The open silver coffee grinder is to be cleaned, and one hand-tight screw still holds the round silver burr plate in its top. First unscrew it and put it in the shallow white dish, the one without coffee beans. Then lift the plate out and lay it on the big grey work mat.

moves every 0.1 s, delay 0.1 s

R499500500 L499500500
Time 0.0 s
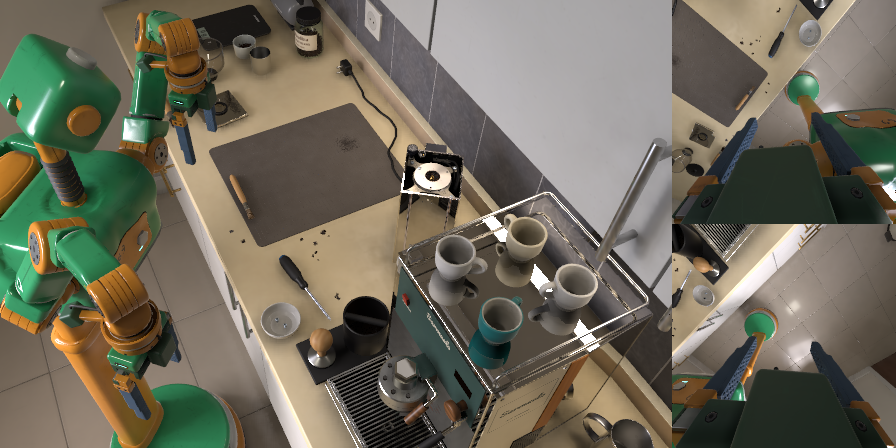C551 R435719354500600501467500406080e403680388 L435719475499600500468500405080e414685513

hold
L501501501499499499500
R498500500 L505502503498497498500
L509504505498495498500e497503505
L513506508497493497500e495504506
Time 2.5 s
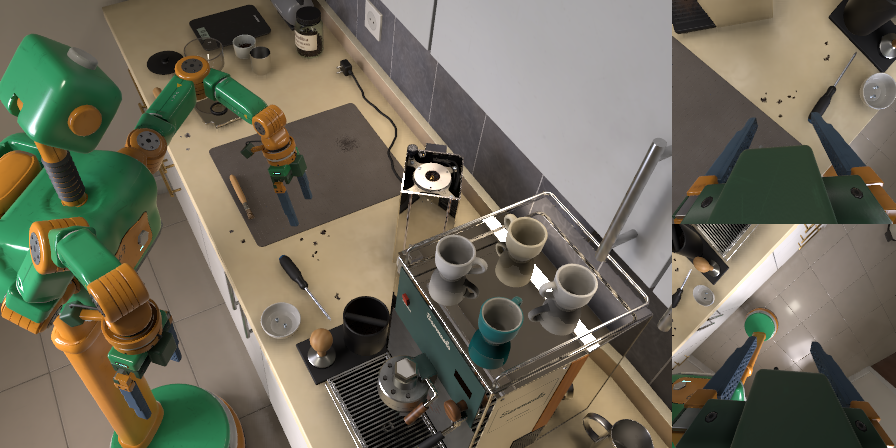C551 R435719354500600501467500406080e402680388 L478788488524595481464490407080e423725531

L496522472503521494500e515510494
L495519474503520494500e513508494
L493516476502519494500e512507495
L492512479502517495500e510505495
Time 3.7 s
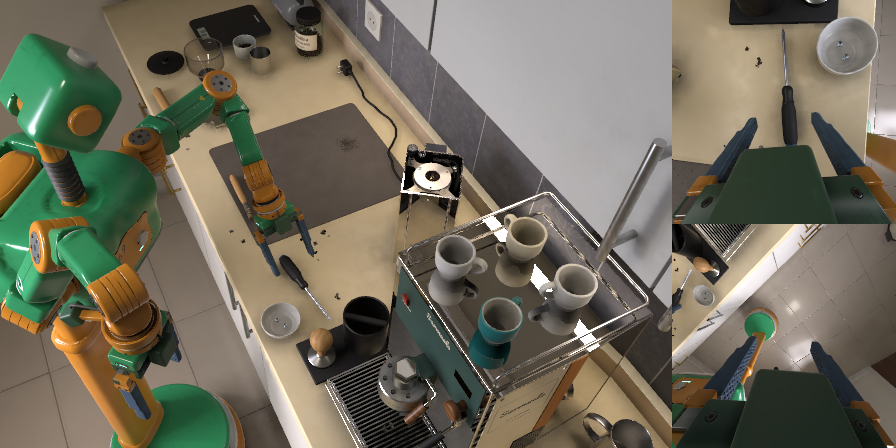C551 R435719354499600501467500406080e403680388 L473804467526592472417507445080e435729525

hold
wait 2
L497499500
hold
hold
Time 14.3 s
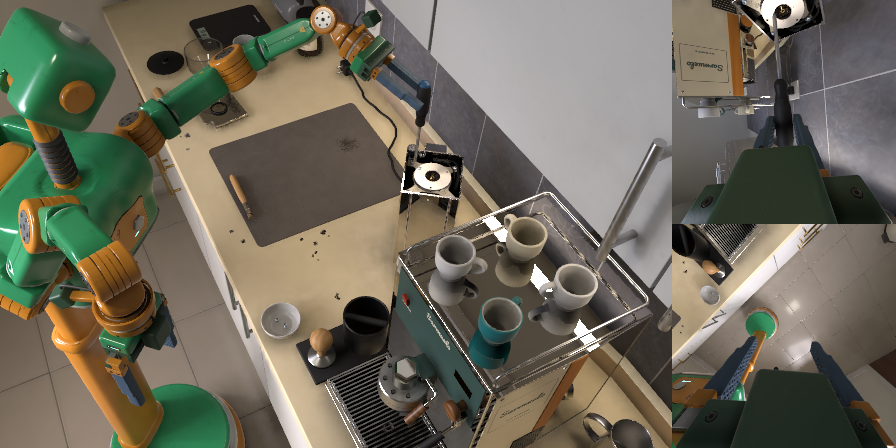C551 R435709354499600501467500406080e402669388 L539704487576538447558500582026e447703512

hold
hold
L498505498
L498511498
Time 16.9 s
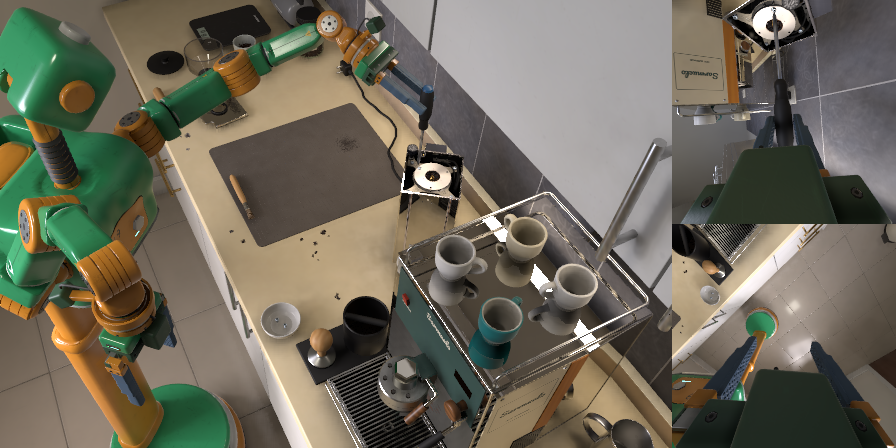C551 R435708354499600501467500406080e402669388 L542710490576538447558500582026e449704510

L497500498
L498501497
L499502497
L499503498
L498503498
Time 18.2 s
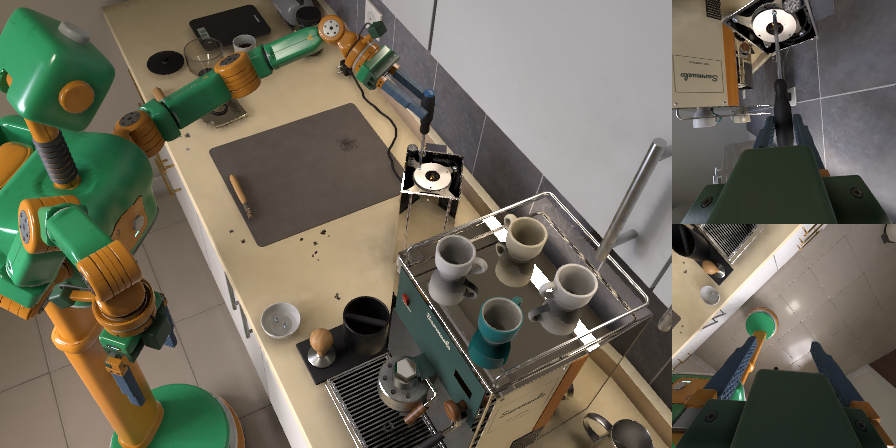C551 R435709354499600501467500406080e402669388 L542712489576538447558500582026e449705510

hold
L498501498
L498502498
hold
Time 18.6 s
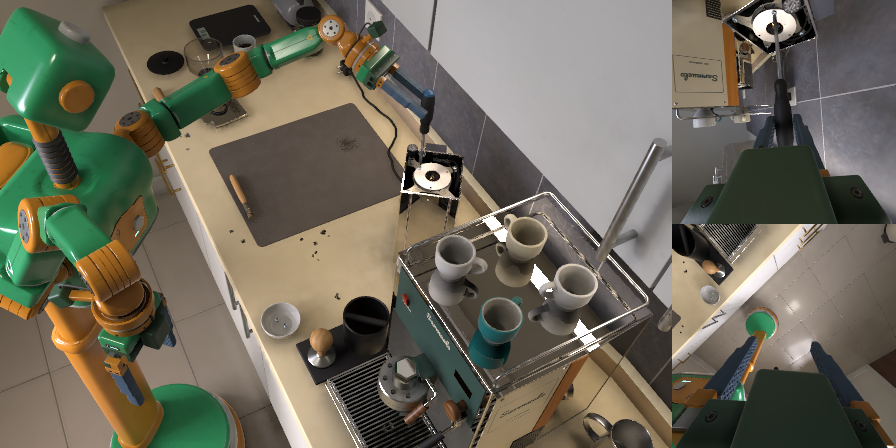C551 R435708354500600501467500406080e402669388 L542712490576538447558500582026e449705510

hold
hold
L499504499
L499505499
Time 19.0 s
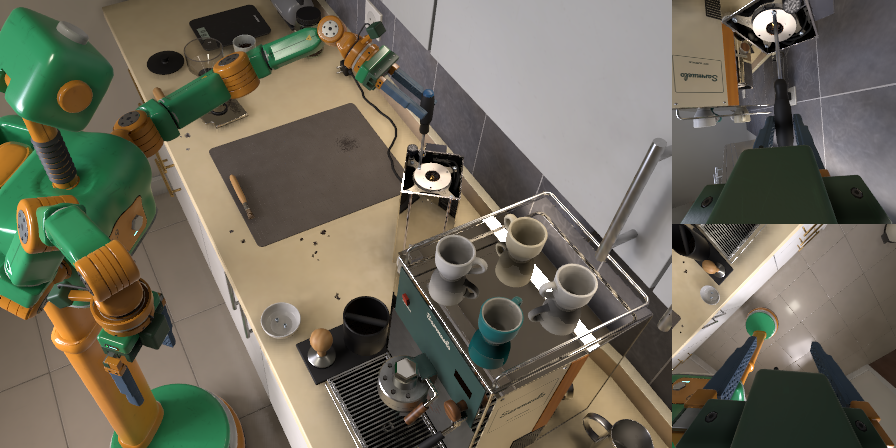C551 R435708354500600501467500406080e403669388 L542712489576537447558500582026e449706510

L499505499501496501500
L500505500501488502500
L501505501501482502500
L500505501500480502500
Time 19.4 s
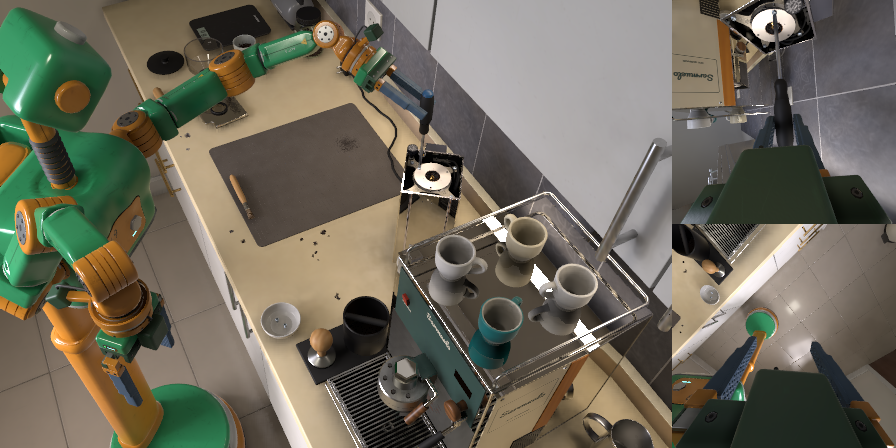C551 R434709354500600501467501406080e403669388 L542712489580537453551499586026e446707514

L500505501500480502500
L501505501500480502500
L501505501499479502500
L500505502499479501500
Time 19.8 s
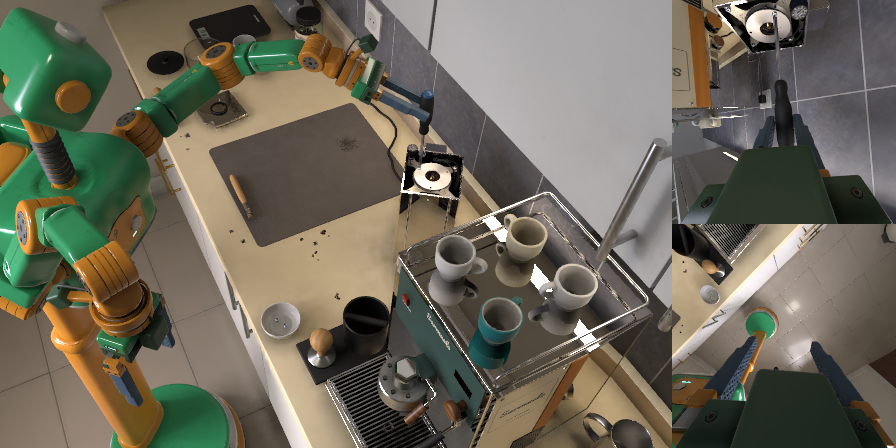C551 R434709354500600501467500406080e403669388 L542713489590537477525499597027e442707518

L500504501499480501500
L500505501499480502500
L500504501499485502500
L499504501499492501500
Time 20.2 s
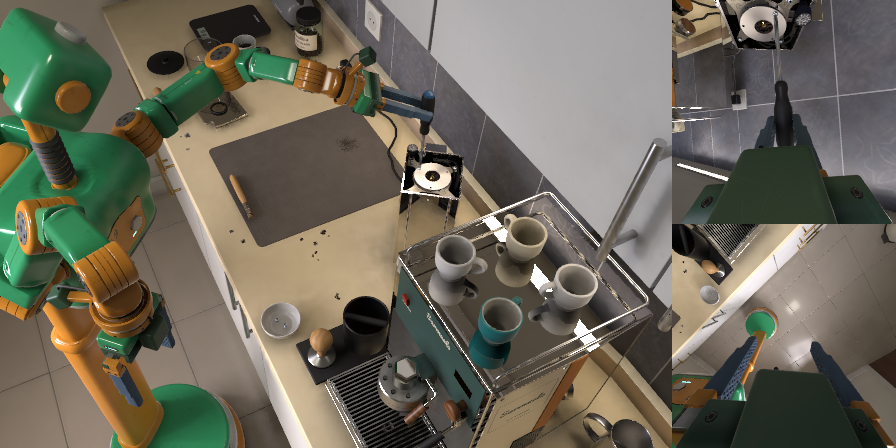C551 R435709354500600501467500406080e403669388 L542713489593537505495499600023e446705514

L499504501499497501500
hold
hold
L500505501500494502500
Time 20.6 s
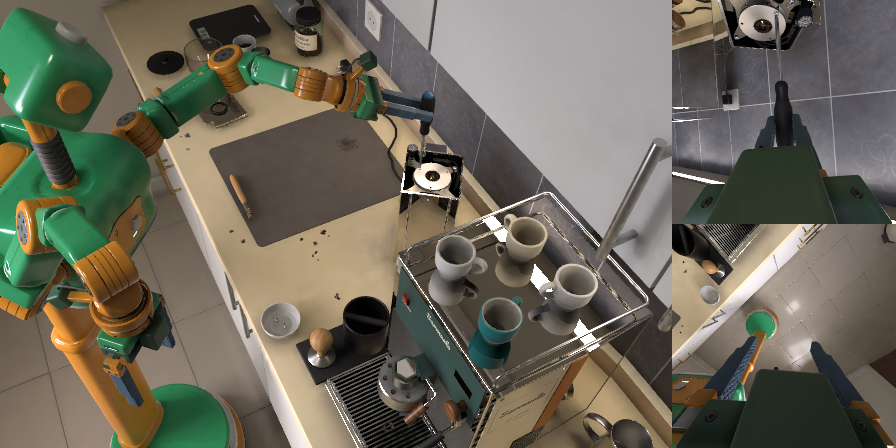C551 R435709354500600501467501406080e403669388 L542713489593537510489500599023e447704513

L500505501500487502500
L500505501499481502500
L500506501499479502500
L499506502499478502500
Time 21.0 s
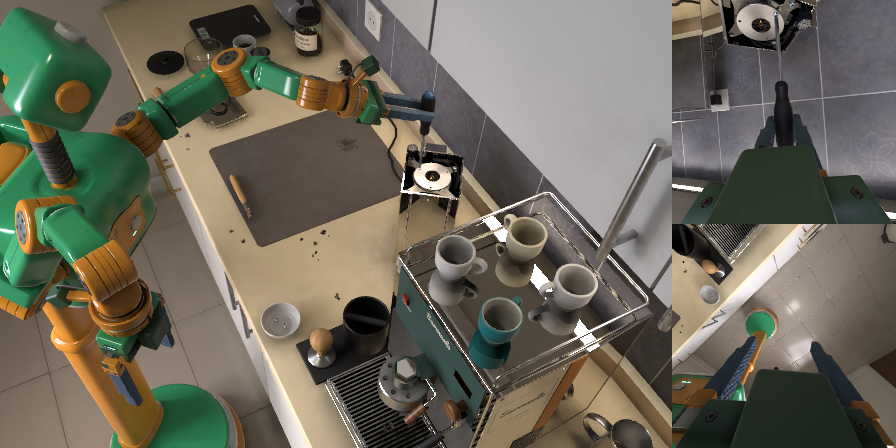C551 R434708354500600501467500406080e403669388 L542713489590537523475499597024e450702507

L499505502498478502500
L499505501498478501500
L499505500499479501500
L498505500499484502500
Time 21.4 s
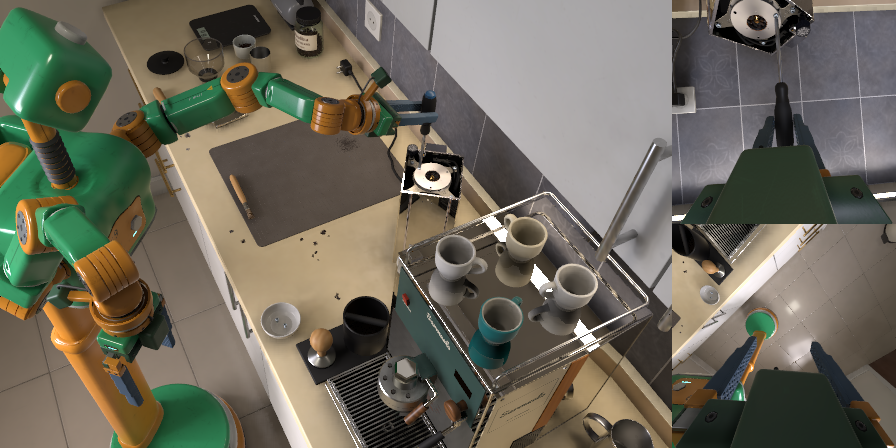C551 R435709354500600501467500406080e403669388 L542713490579537549447499585027e456700492

L498505499498491501500
hold
hold
hold
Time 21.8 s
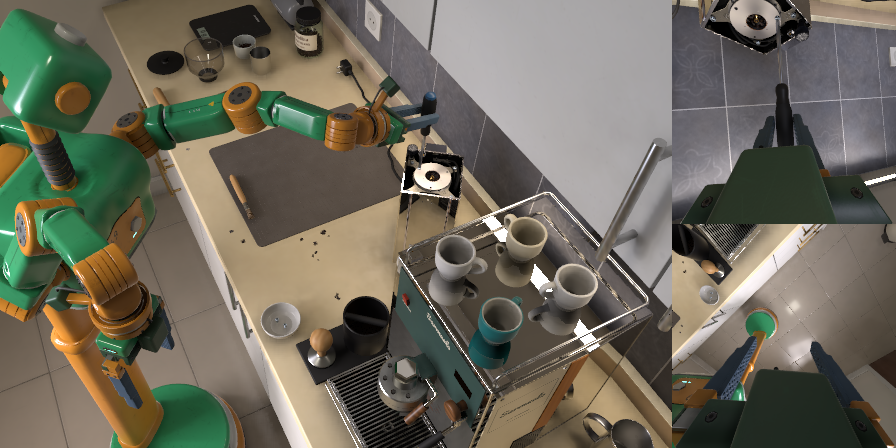C551 R434709354500600501467501406080e403669388 L542713489571536560436499576026e457701481

L500504503498503501500
L501504502499508501500
L501503503499512501500
L501503503499515501500
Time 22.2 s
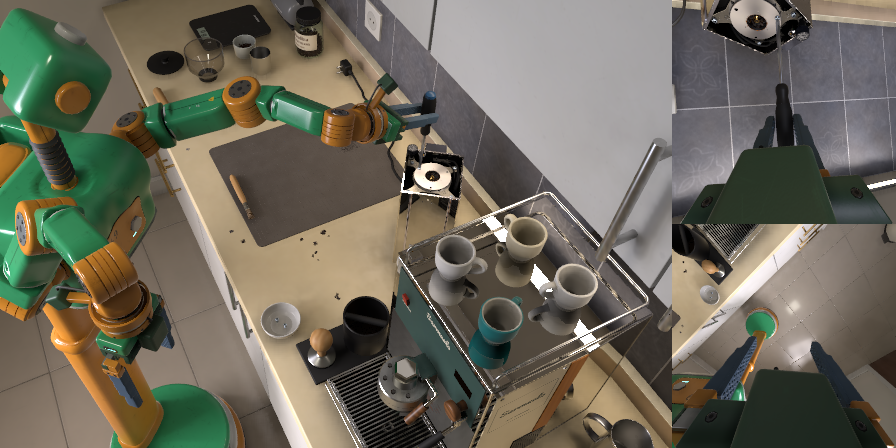C551 R434709354500600501467501406080e403669388 L542713490574537556440499580026e457700486

L502503503500517500500
L502502502500518500500
L502502501500519500500
L502502500500520500500
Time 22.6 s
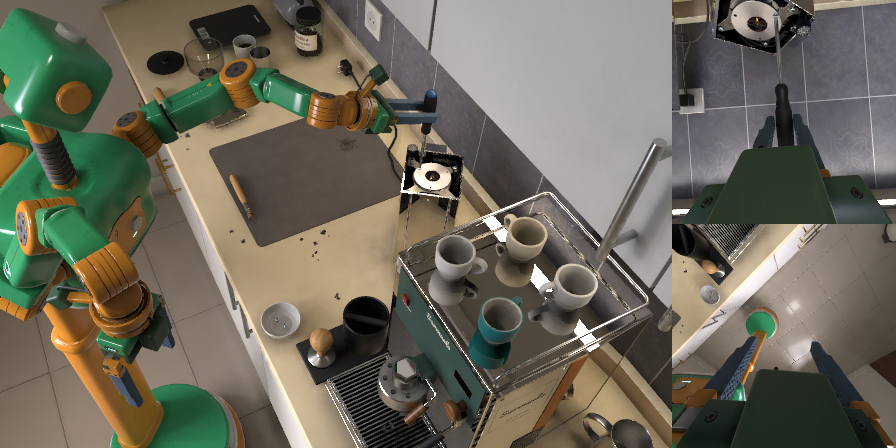C551 R435709354500600501467501406080e403669388 L543713490585537537460500592027e453702500

L501502499500520500500
L500502499500517500500
L499502499500513500500
hold
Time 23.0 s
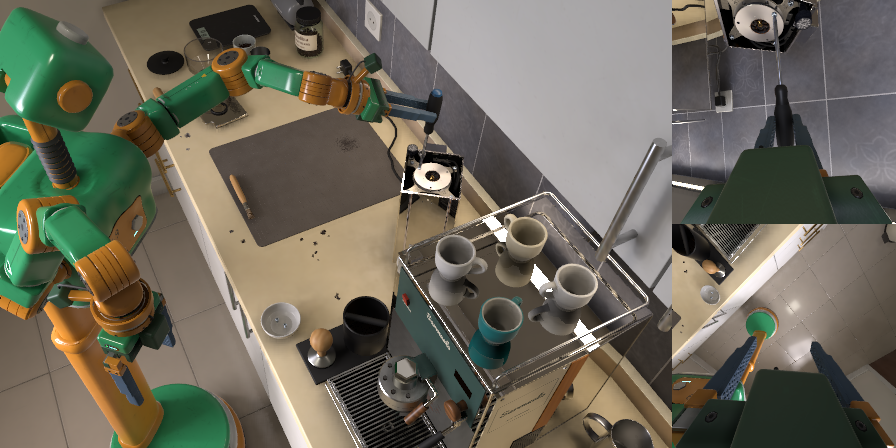C551 R435708355500600501467501406080e403669388 L543714490592537512487500599024e448705511

L499501499500502501500
hold
hold
hold
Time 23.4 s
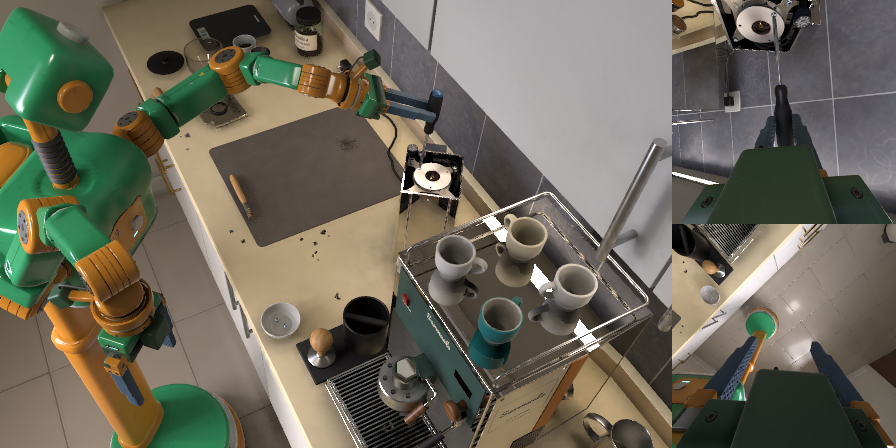C551 R435709354499600501467500406080e403669388 L543714490592538507492500600024e447705513

R502500503501498497464 L498495499
R507500506503495494500 L497488498
R511499509505493491500e500500502 L489481494
R514499511506491488500e501500504 L478477489500501500500
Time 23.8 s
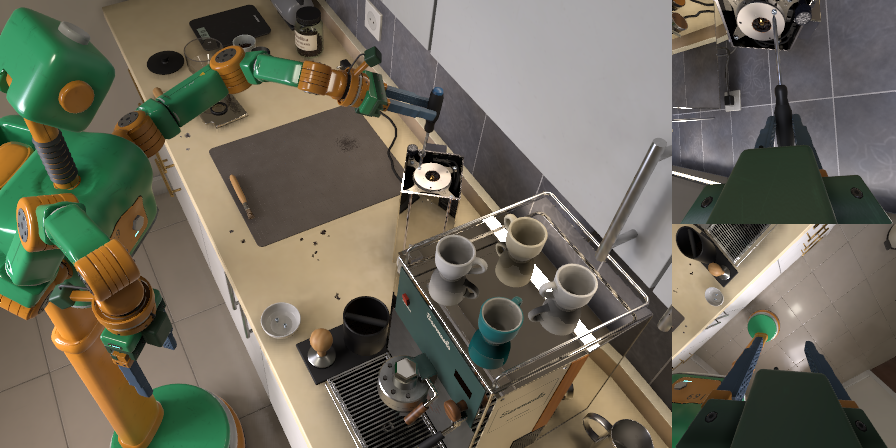C551 R437708356504600503470504405051e402668389 L543712490592539507493500600024e447704512

R515498512506490487500e500500504 L467482479497504502500
R515498513506490487500e500500502 L460491470494507505500
R516498513506490487500e501500502 L458497466493509506500
R517498513506490487500e502501501 L458499465493510507500
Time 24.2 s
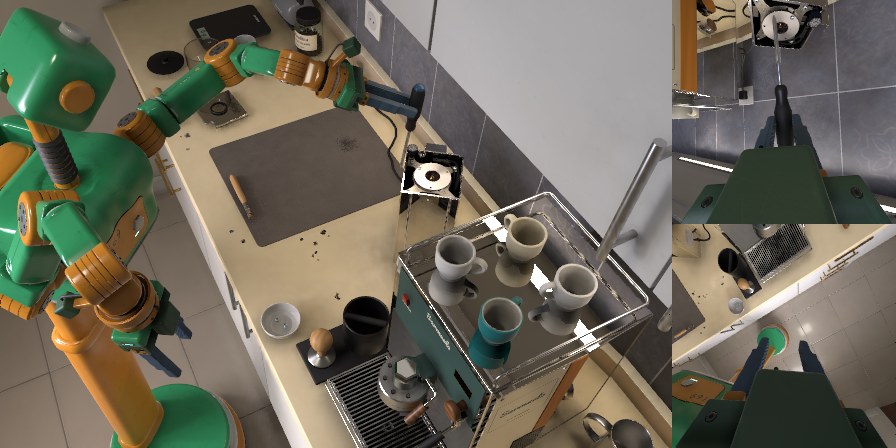C551 R444708361520597513486516402044e401668390 L531705482591541500498504600024e444702515

R517498513507490487500e502501501 L461500463492510508500
R517498513507490487500 L463500461492510508500
R517498513506490486500 L466500457492511508500
R515497513506490486500 L468499453491511508500
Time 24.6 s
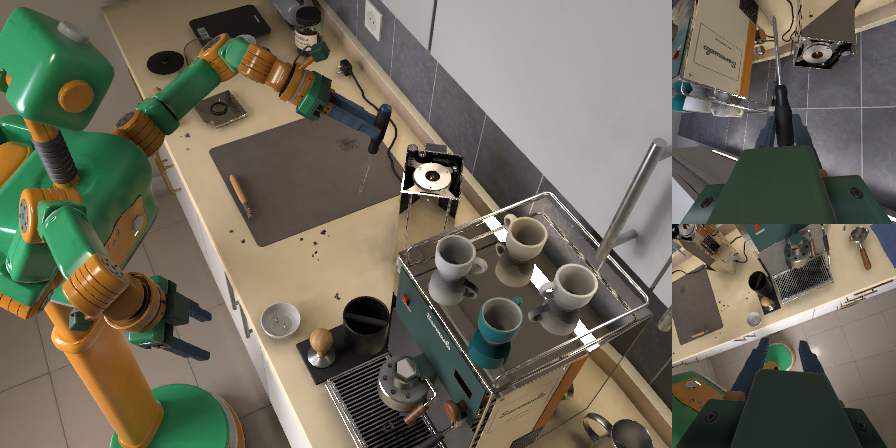C551 R452707367535590526504527404044e402668391 L515705467585550483510516598024e442700516

R515496514507490487500 L470498449490512508500
R515496513507490487500e505504496 L474498446490513508500e508490485
R515497513506490487500 L477498444490513509500
R515497514506490487500 L479497443489513509500
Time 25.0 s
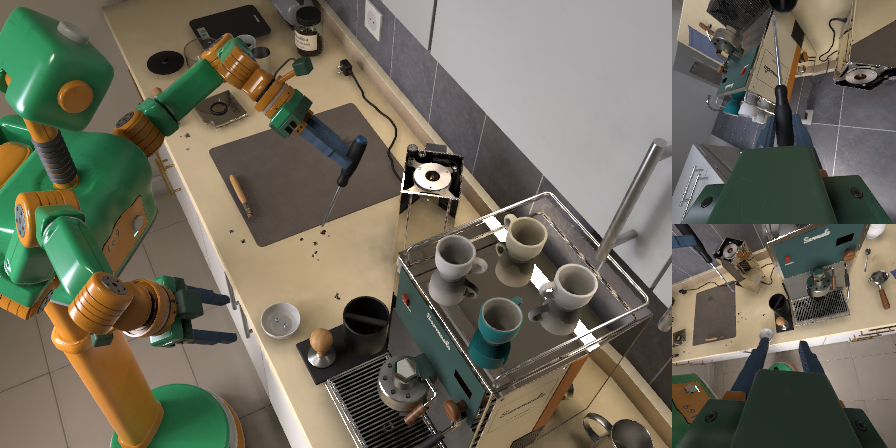C551 R460705373547578541524533409044e402668390 L503704446574556463523531592024e445696511

R515496514507490487500e507505494 L480497444489513509500
R514496514507490487500e509506494 L480496445489513508500
R514496514506490487500e510507493 L480496445489512508500
R513496514506490487500e510508493 L480496445489512508500
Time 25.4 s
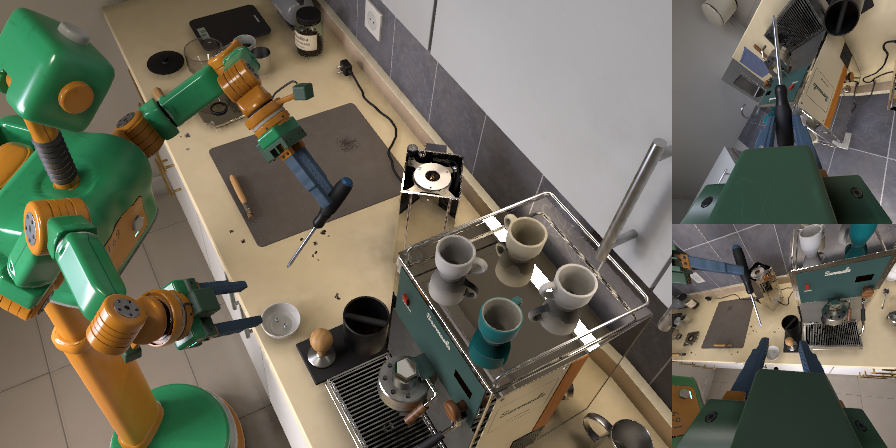C551 R467704379554564555544534417044e404670388 L494703422558558442534547581024e450693501

R509497511505492490500e508507494 L479496445489513509500
R506498506503495493500 L480496448489512508500
R502498503 L484496460491509506500
L489497474494506504500
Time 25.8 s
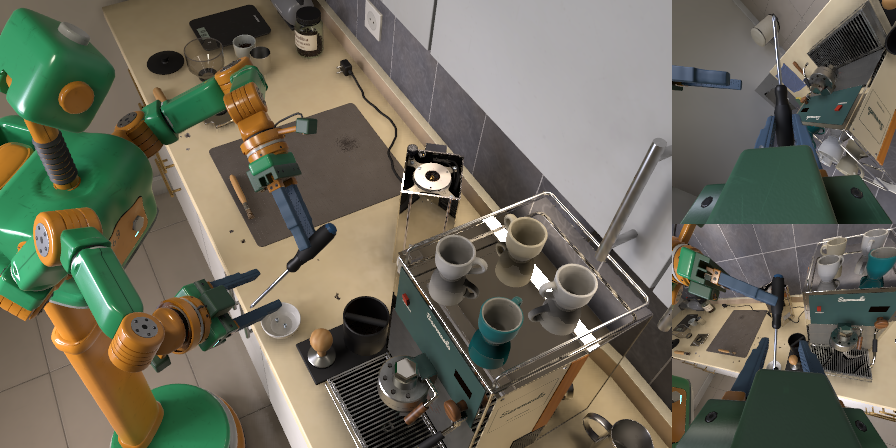C551 R473703384555552565558532425044e407672386 L487702399539555426539563567024e454693488

L493498488
hold
L499499502499501500500
hold
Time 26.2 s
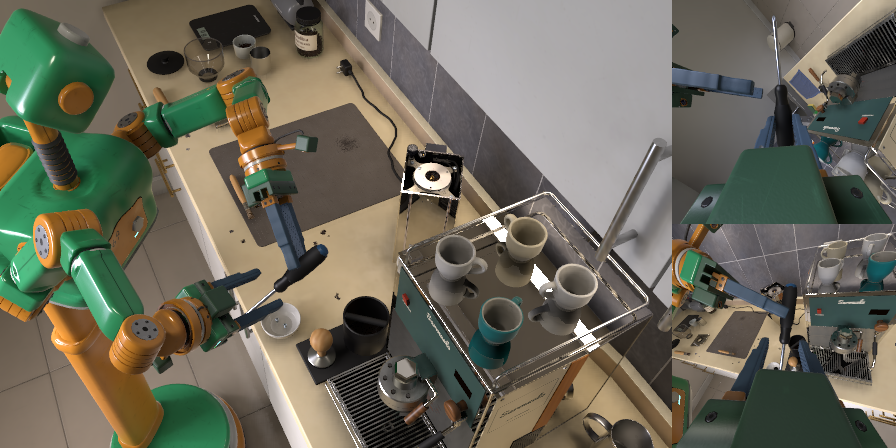C551 R473702384556551565559532425044e407672386 L484701392533552421540568562024e455694484

L499500500
hold
L498500500
hold
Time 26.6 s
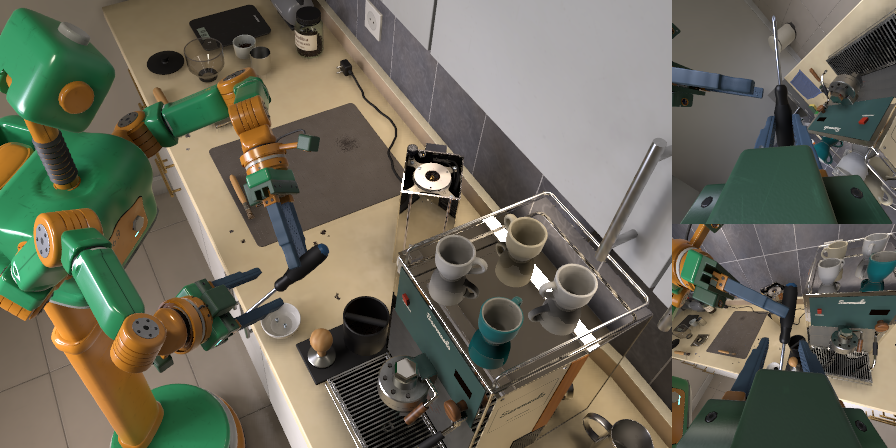C551 R473702384556551565559532425044e407672386 L484701392532552421541568561024e455694484

R497500502 L499500502
R496501502 L500500503
hold
hold
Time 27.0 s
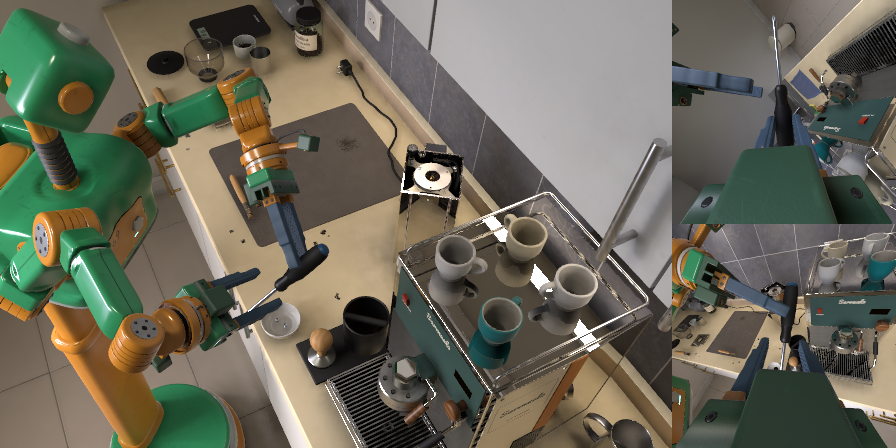C551 R472702384556551565559532425044e407672386 L484701392532552421541568561024e455694484

hold
R502503505500500500496
R506506510
R509509513
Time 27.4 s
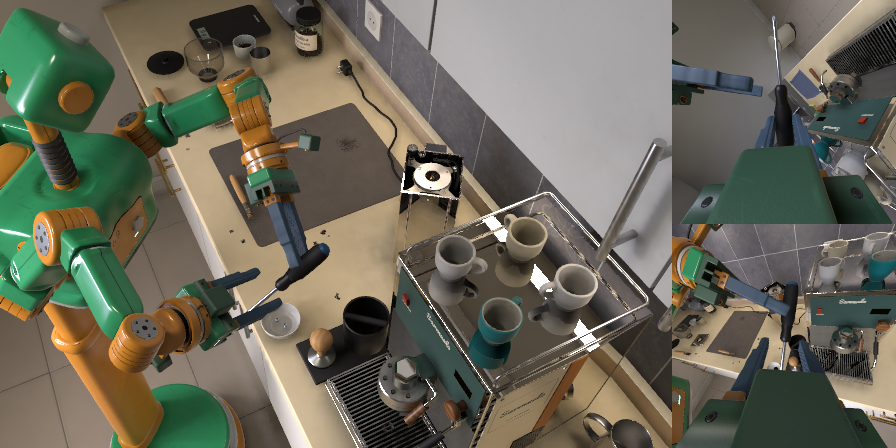C551 R473703385556551565559532425040e408672387 L484701392532552421541568561024e455694484

R509510514
R508509513
R506507510
R504504507
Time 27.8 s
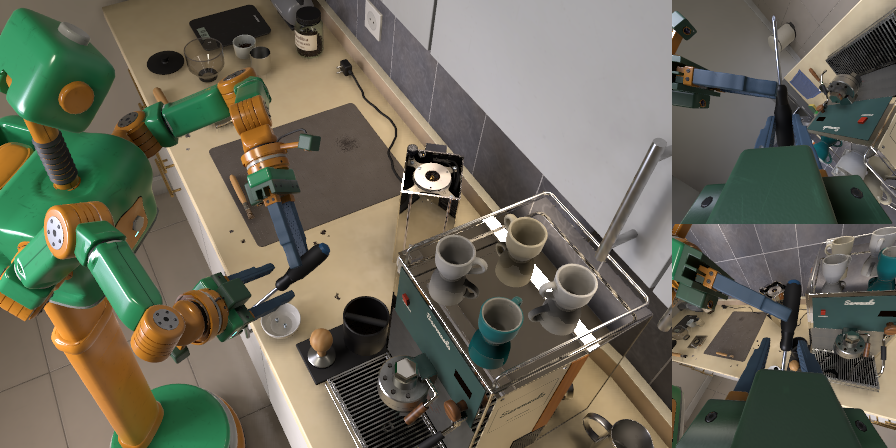C551 R477707389556551565559532425040e410674390 L484701392532552421541568561024e455694484

R501502504
R499501502
hold
R498500501500500499460
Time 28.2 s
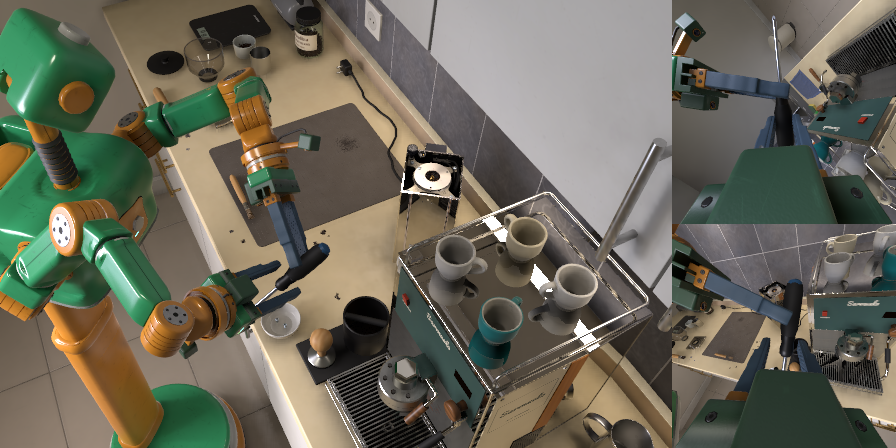C551 R479708392556551565558532425040e411675392 L484701392532552421541568561024e455694484

hold
R499500500
hold
R498499501500499500500
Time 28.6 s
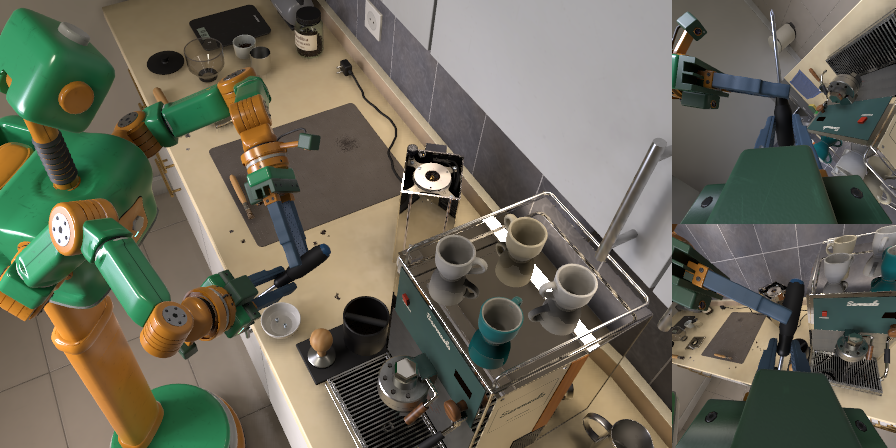C551 R479709392556551565558531425019e411675392 L484701392532552421541568561024e455694484

hold
hold
hold
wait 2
L498501500500500500513
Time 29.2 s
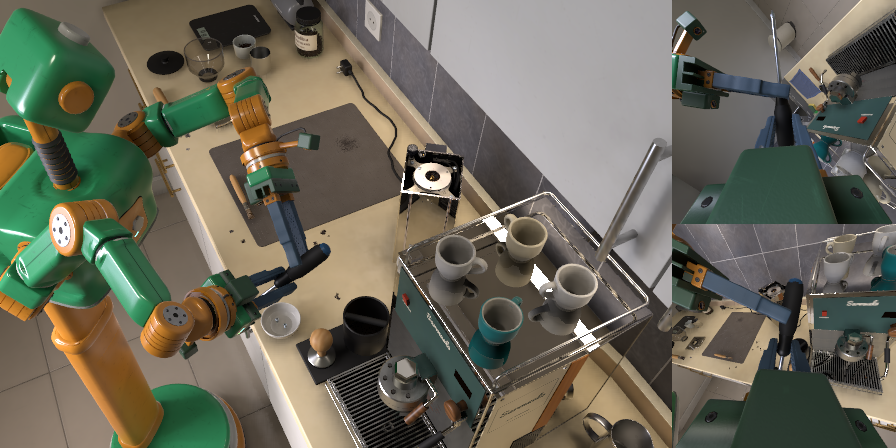C551 R479709392556551565558532425019e411675392 L484701392533551421541568561023e455694484

hold
hold
hold
L501499500501501501500
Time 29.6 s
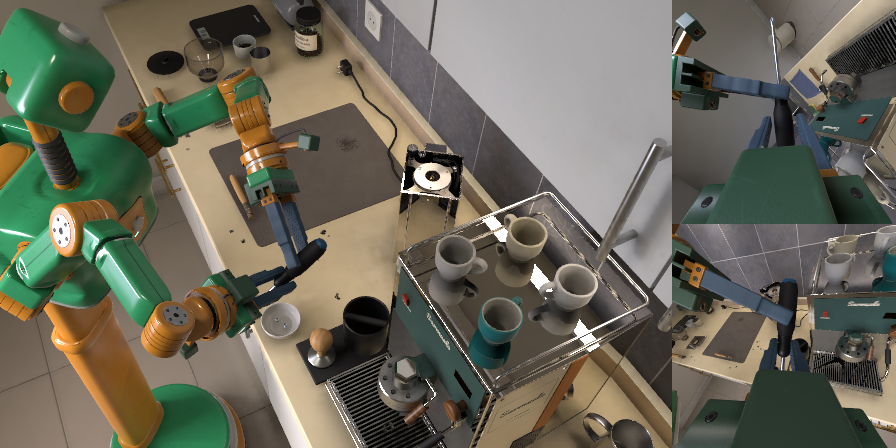C551 R479708392555551566559531426017e411675392 L484701392533552421540568561036e455694484

L504499498502504503500
L507499496503506505500
L510498495503506507500
L510498496503506506500
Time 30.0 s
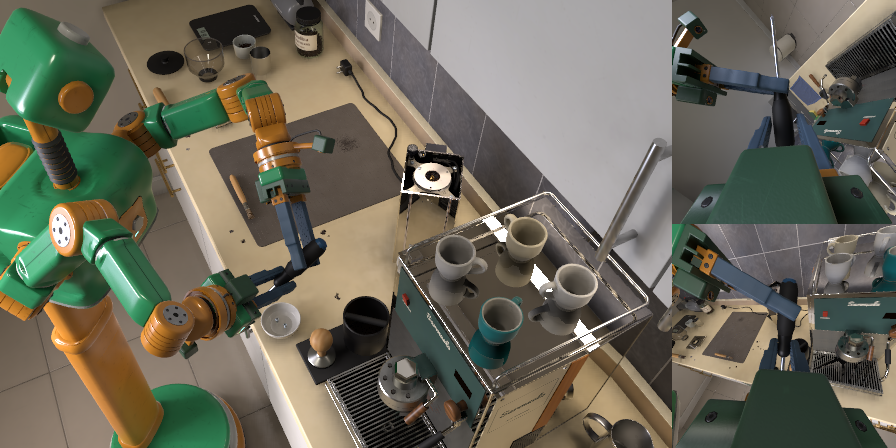C551 R479708392556551566559531426017e411675392 L487701391524556421540568561036e455694480

L506498497502505504500
L502499499501502502500
hold
L498499501
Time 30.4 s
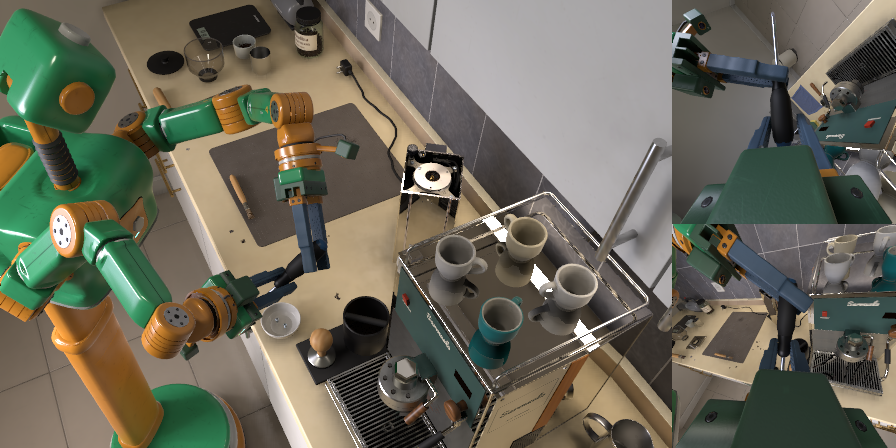C551 R479709392555551566559532426017e411675392 L490700390516560422540569561036e454692471

L499499501500500500464
L499500501
hold
hold
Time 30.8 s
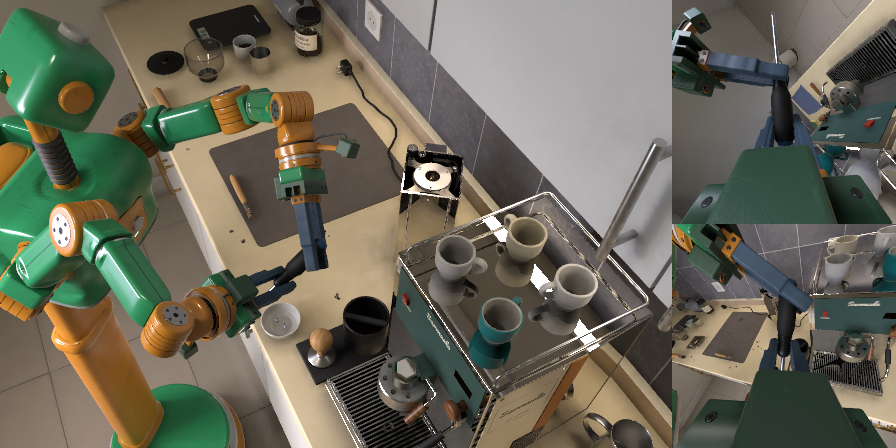C551 R479708392556551566559531426017e411675392 L490700390516560422539569561024e453692470

hold
hold
R498500501
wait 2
R499500500500500500527
hold
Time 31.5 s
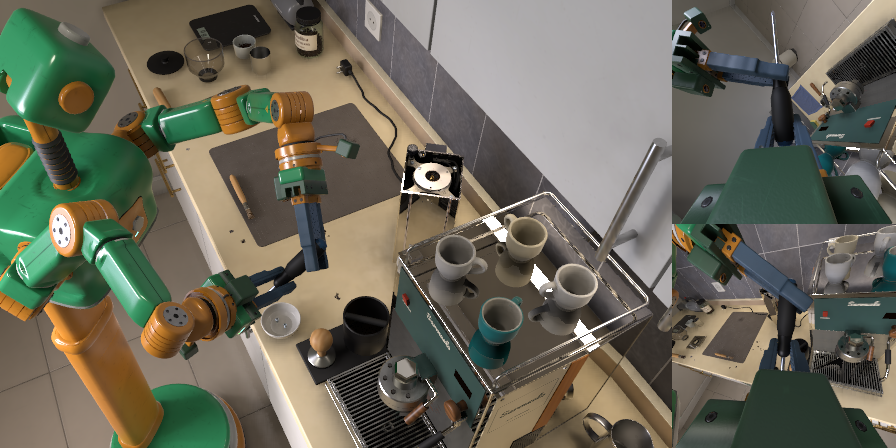C551 R479709392556551566559531426017e411675392 L490700390516560422539569561023e453692470

hold
hold
R494496496
R487489488
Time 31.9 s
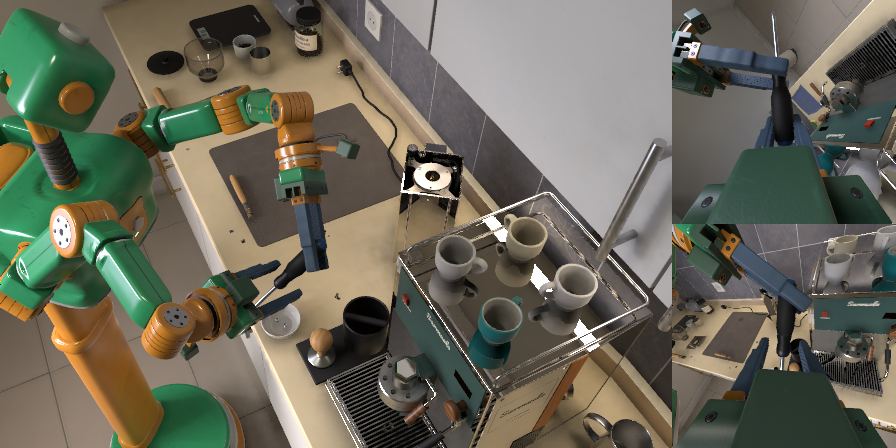C551 R479709392556551566559531426044e411675391 L490700390516560422540569561023e453692470

R479483478 L500501506501499498500
R473478472 L503504516502498496500
R472477470 L509506530504496494500
R473478472 L515509543507494491500
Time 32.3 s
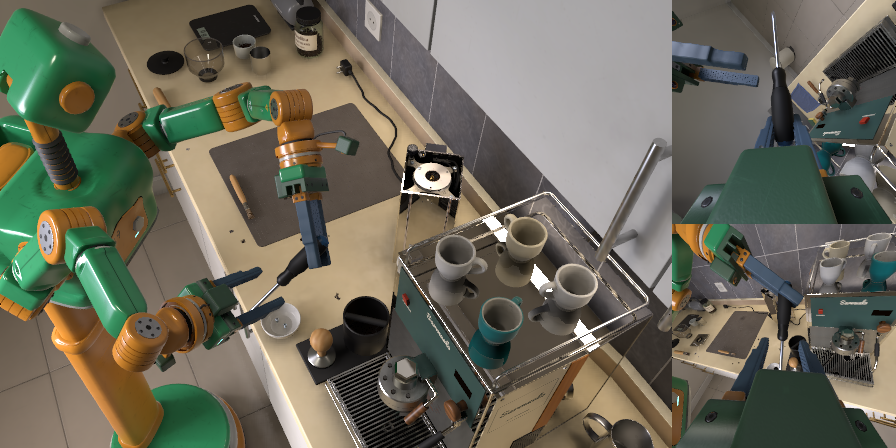C551 R471702383556551566559531426044e407672386 L492701393519560423541567562023e454693474

R478482478 L518511551508493490500
R486488486 L519511553508493490500
R492493492 L519511554509492490500
R496497497e496501493 L519510553509492489500
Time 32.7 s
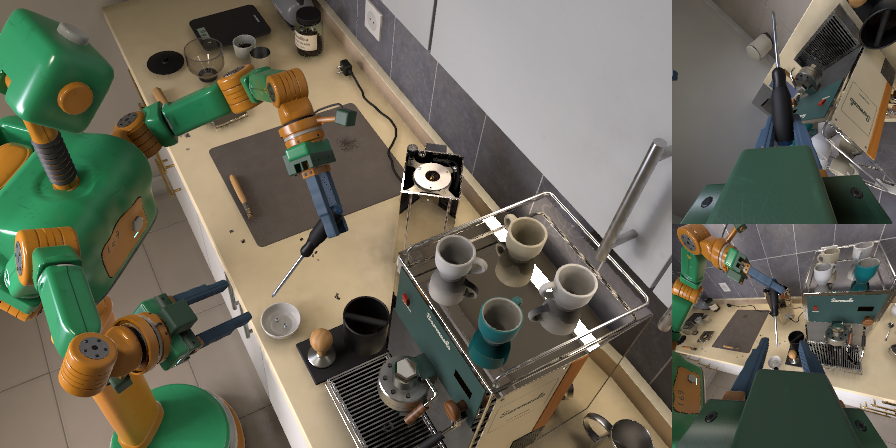C551 R462694373555551566559531426044e403672377 L499705412535564431543554572023e455695489

L519508553509492489500
R498500501500501500500 L518506553509492490500
L518503553509492490500
L518501553509492489500
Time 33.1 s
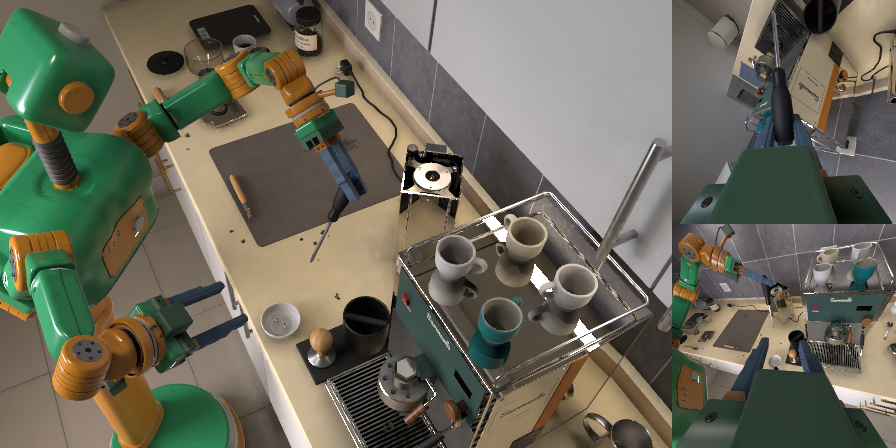C551 R462693372556551566559532426044e402671376 L508709435552564444542538583023e451698503

L517499553509492489500
L517496553509492489500e487503519
L518494554509492489500
L519493556509492489500
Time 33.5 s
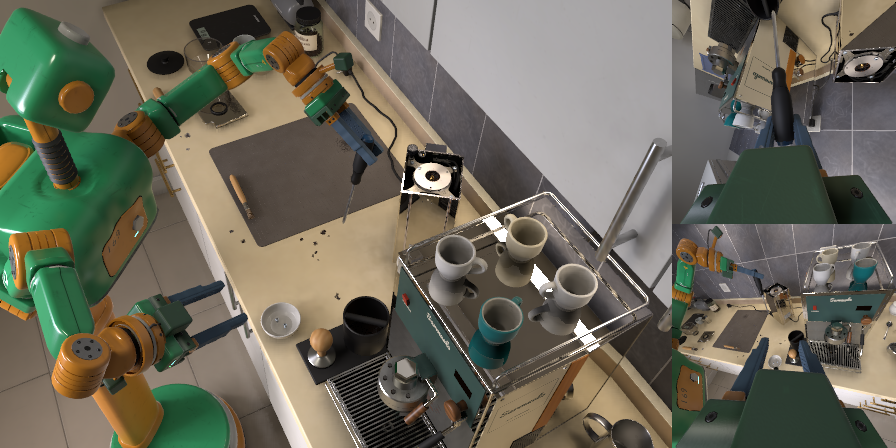C551 R462693372556551566559532426044e402671376 L516708458568561458537521591023e446701513

L521493552508493490500
L524493542507493491500
L528493530506494492500
L533493519504496494500
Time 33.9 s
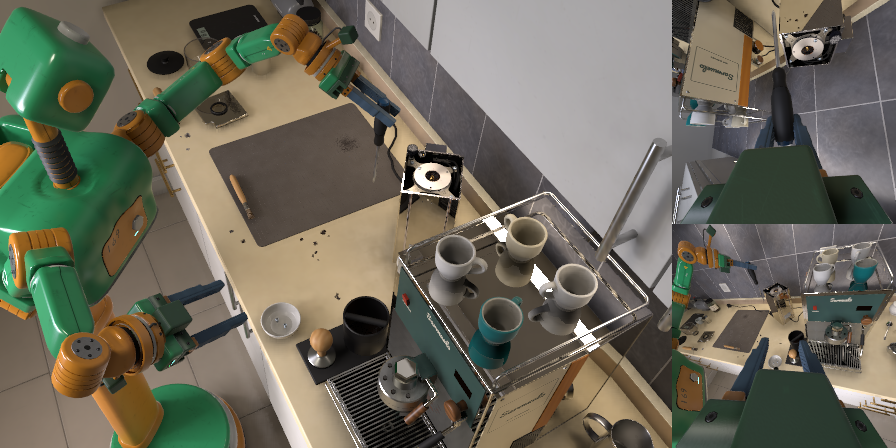C551 R462693373556551566559531425044e402671376 L526706479579554472530506595023e442703517

L536495511
L536498506
L527502503
L514505502
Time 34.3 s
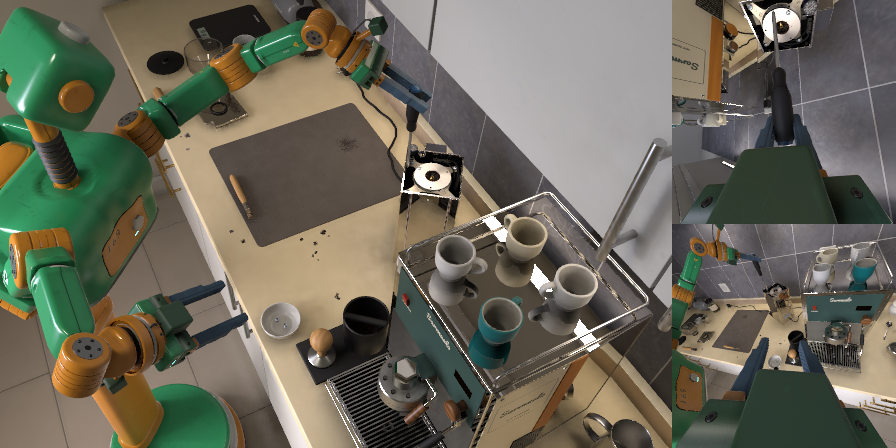C551 R462693372556551565559531425044e402671376 L542704486582551476528501596023e449700508

L504504501501499499500
L499501500
R497500500
hold
